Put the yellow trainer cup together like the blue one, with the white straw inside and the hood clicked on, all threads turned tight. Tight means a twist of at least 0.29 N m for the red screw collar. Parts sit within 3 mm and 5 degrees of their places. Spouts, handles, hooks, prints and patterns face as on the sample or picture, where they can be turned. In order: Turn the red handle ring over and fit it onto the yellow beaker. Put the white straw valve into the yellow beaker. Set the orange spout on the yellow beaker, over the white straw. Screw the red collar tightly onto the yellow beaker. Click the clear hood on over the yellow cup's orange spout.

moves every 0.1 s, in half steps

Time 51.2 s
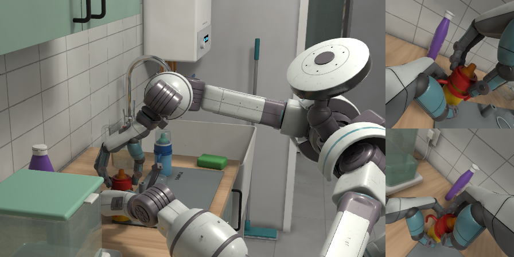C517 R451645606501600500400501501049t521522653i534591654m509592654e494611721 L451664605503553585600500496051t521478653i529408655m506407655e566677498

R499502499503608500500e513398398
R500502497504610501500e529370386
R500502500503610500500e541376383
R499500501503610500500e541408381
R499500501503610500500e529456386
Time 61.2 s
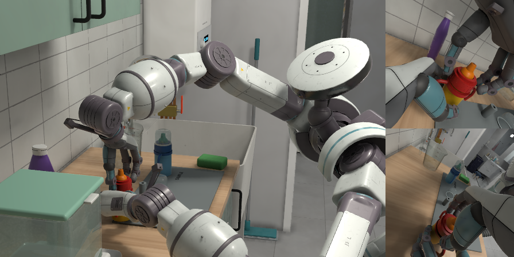C517 R452647607501600500533499594063t521516653i534600654m509600655e513575663 L451664605503553585600500496050t522478653i530408655m506407655e566677498

R499500499500394503500e465508594
R499500499499392501500e455528610
R499498499499392501500e465524611
R499498499497392503500
R500496497497392503500e490498610
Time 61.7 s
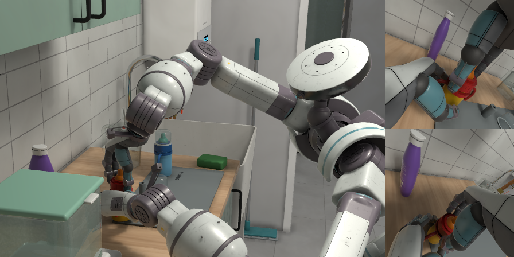C517 R451647606500600501437499578063t521516653i534600654m509600655e505578689 L451664605503553585600500496050t522478653i530408655m506407655e566677498

R501496499497394500500
R500500500497412500500
R500498500496436501500t500501500i500499500m500498500e493522579
R500498497496456501500t500505500i500495500m500495500
R499500499497468500500
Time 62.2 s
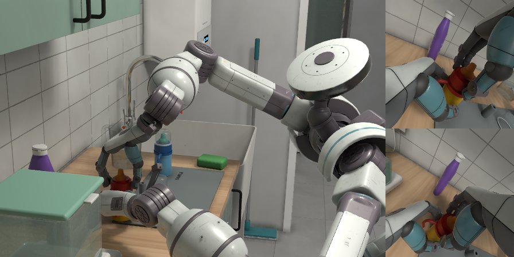C517 R451647606500600501403500524058t521519653i534597655m509597655e503582711 L451664605503553585600500496050t522478653i530408655m506407655e566677498

R500498500t500505500i500495500m500495500
R500498500499496499500t500504500i500495500m500495500
Rt500499500i500495500m500495500
R500500500t500501500i499500500m500499500
R500500500499502501500t500512498i499497499m500496498
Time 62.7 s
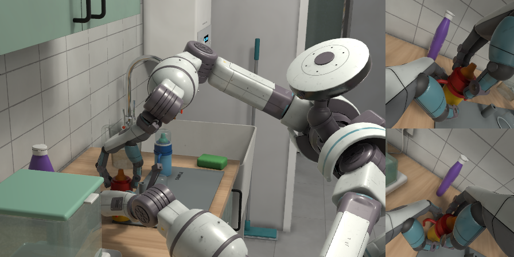C517 R451646606500600500402500519053t522520654i533593655m509593655e502582714 L451664605503553585600500496050t522478653i530408655m506407655e566677498

R500500500499520501500t501524495i499491498m500491497
R500500500500542500500t502532492i499486497m500486495
R499500499501572499500t503530493
R499500499501596499500t503530493i499484497m500484496
R500500500503606500500
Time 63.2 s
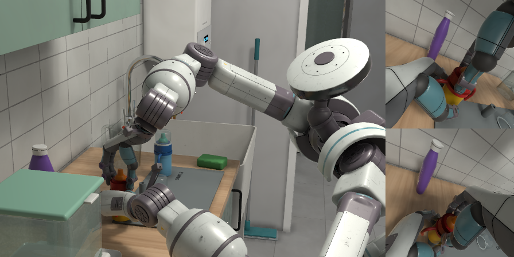C517 R451647606500600499430501572049t521523653i534591654m509592654e502582700 L451664605503553585600500496050t522478653i530408655m506407655e566677498

R500500500503610500500e505506394
R500500500503610500500e517494394
R501500501503608500500e531474393
R501500501501606499500e541466398
R500500500501602499500e542474405
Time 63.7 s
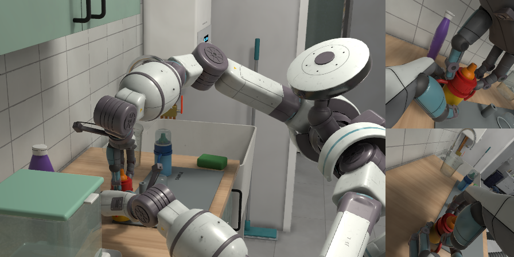C517 R452647607500600500524500597048t521523653i535591654m509592654e508578672 L451664605503553585600500496050t522478653i530408655m506407655e566677498

R499500501500596500500e534486416
R500498500500594500500e529496433
R500498500500594500500e514508457
R500498500500592500500e485522507
R500500503499592499500e458532560
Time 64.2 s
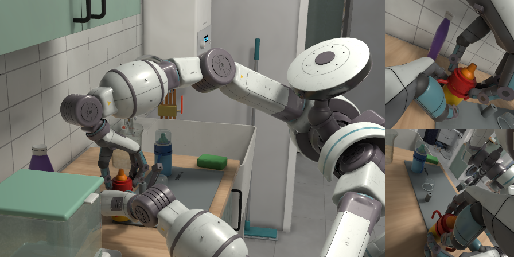C517 R452647606499600501591500542048t521523653i535591654m509592654e513579659 L451664605503553585600501496050t522478653i530408655m506407655e566677498

R499500504497594497500e452532595
R499500504496594499500e454524619
R500500503497580500500e464518615
R501498501497562500500t503527494i498488498m499487496e477512598
R503498500497544500500t501511499i499495500m500494499e483512575
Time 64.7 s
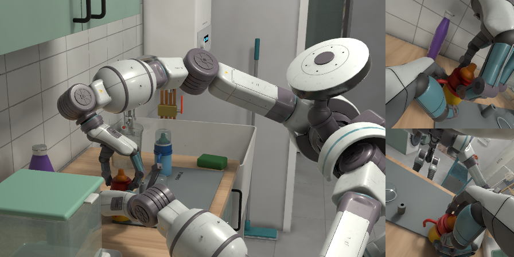C517 R452647607500600501595501470049t521522653i534591654m509592654e502585684 L451664605503553585600500496050t522478653i530408655m506407655e566677498

R500498500497528500500t500499500i501500500m501500500e488514555
R500498500497514500500i500501500m500501500
R500500500497506500500
Rt501500500i500501500m500501500
Rt501499500i500502500m500502500
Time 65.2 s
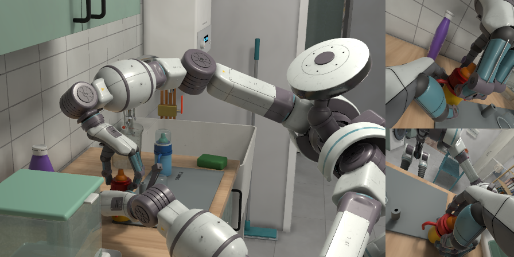C517 R452647607500600500592500461054t521520653i535593655m509594655e501586691 L451664605503553585600500496050t522478653i530408655m506407655e566677498

R500500500t501495500i500506500m500506500
Rt500494500i499506500
Rt500497500
hold
R500500500500490500500t500501500
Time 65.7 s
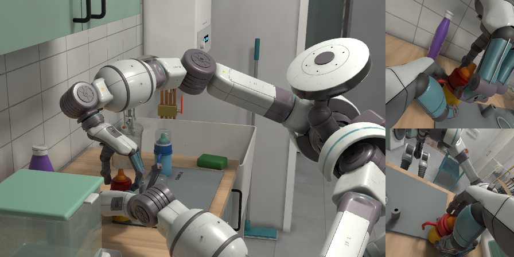C517 R452647607500600500592500462064t521515653i534599655m509600655e501586691 L451664605503553585600500496050t522478653i530408655m506407655e566677498

R500500500500470500500
R500500500500456500500
R499500499500452500500e494534458
R500502500501454501500e488540461
R499504501503454500500 Lt502466492i499521495m501513496
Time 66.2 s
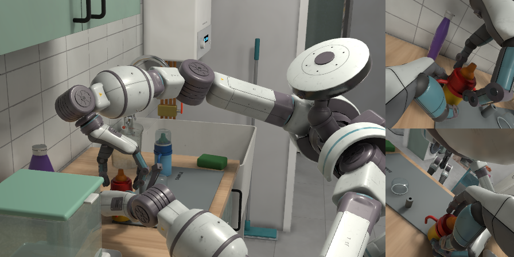C517 R452647607500600499600500501063t521516653i534599655m509600655e499593682 L451664605503553585600500496050t522478653i530408655m506407655e566677498

R501502499503454500500e516490449
R503500497501454501500e534446433
R501498499501454501500e551428419
R500496500501456501500e554436416
R497496500501456501500e548454427
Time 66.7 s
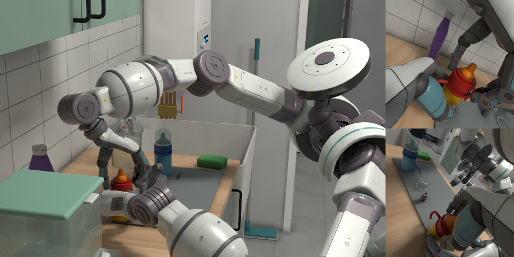C517 R452647606500600499591500542063t521516653i534599655m509600655e509582665 L451664605503553585600500496050t522478653i530408655m506407655e566677498

R497498500501454501500e537468447
R499500501501438501500e524476476
R500502503501414501500e503482514
R500502500501400501500e488488547
R499500499501396501500e477496570
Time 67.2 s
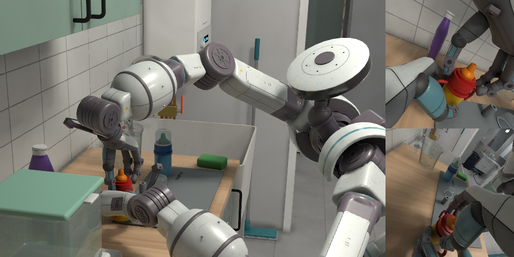C517 R451647607501600500539500592063t521516653i534599655m509600655e512576663 L451664605503553585600500496050t522478653i530408655m506407655e566677498

R499500499500396500500e467510588
R499500499499394501500e458528604
R499500499497392503500e463524607
R499498499497392503500
R500496497499392501500
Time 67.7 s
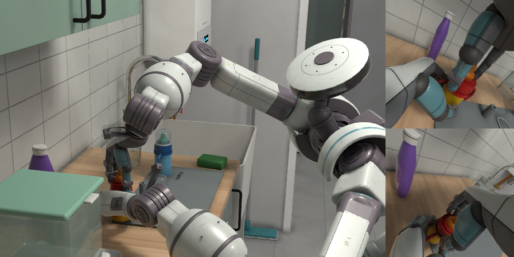C517 R451647607501600501442500582063t521516653i534599655m509600655e504579688 L451664605503553585600500496050t522478653i530408655m506407655e566677498

R500496497497392500500
R501498499497404500500e493510608
R500498500496426501500e486534592
R499498499496452501500t500504500i500496500m500496500
R499498499496476501500t500505500i500495500m500495500
